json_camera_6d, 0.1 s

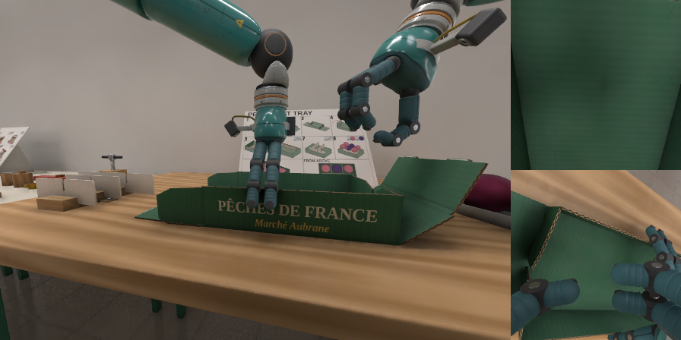R 159 -47 241, -45 89 2, -86 -43 -27, 22, tips 0 -21 128, 12 19 129, -12 19 129. L 28 40 315, 1 99 12, 21 -12 97, 126, tips 0 102 125, 12 -102 129, -12 -102 129. Base. Camera 118, 0 -99 -12
{"right": {"position": [0.159, -0.047, 0.241], "rotation": [0.233, 0.141, -0.962, -0.862, -0.428, -0.271], "gripper": 0.022, "thumb": [0.000, -0.021, 0.128], "index": [0.012, 0.019, 0.129], "middle": [-0.012, 0.019, 0.129]}, "left": {"position": [0.028, 0.040, 0.315], "rotation": [-0.978, -0.017, 0.208, 0.209, -0.117, 0.971], "gripper": 0.126, "thumb": [0.000, 0.102, 0.125], "index": [0.012, -0.102, 0.129], "middle": [-0.012, -0.102, 0.129]}, "base": [0.000, 0.000, 0.000]}

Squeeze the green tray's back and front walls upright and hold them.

{"right": {"position": [0.181, -0.061, 0.253], "rotation": [-0.045, 0.132, -0.990, -0.863, -0.504, -0.028], "gripper": 0.030, "thumb": [0.000, -0.024, 0.129], "index": [0.012, 0.023, 0.131], "middle": [-0.012, 0.023, 0.131]}, "left": {"position": [0.028, 0.042, 0.316], "rotation": [-0.978, -0.018, 0.208, 0.209, -0.116, 0.971], "gripper": 0.126, "thumb": [0.000, 0.101, 0.126], "index": [0.012, -0.103, 0.128], "middle": [-0.012, -0.102, 0.128]}, "base": [0.000, 0.000, 0.000]}
